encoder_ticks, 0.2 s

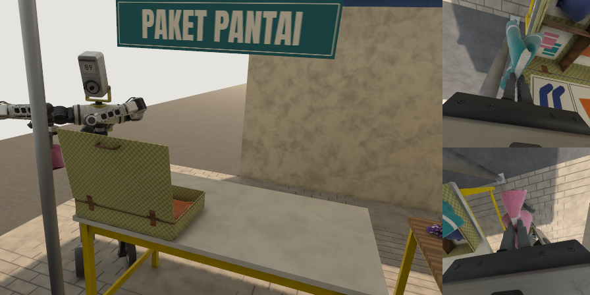R joints 140 82 -122 141 108 -96 103, 266 -283 276, 0 0 -100, -71 -70 0, 7. L joints 110 -3 -108 76 -77 58 32, 482 -133 256, 26 -26 -93, 71 70 0, 7. Torso joints 455. Base. Camera 2135 -166 808, -86 43 -28, 43 90 6
3637,2978,665,3647,3272,955,3222,7,3305,2013,814,2918,1175,2712,2418,7,455,0,0,2048

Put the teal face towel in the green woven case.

3631,2994,661,3653,3259,950,3216,4,3285,1984,805,2891,1164,2699,2426,5,455,0,0,2048
